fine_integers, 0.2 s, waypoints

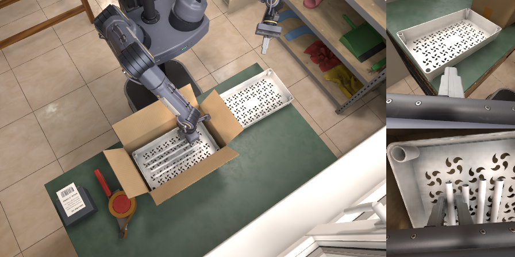R 530 -139 812, 0 -6 -100, 100 1 0, 19. L 378 381 908, 62 -58 -53, -68 -73 0, 0. Base. Camera 894 -369 2074, -29 21 -94, 53 85 3
52973,-13925,81225,21881,22010,-633,1891,37801,38069,90752,23048,-9048,12788,0,0,0,0

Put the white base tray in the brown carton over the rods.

52905,-13706,83699,21877,22011,-637,1891,37847,37999,90758,23196,-9015,12636,0,-2,67,-1
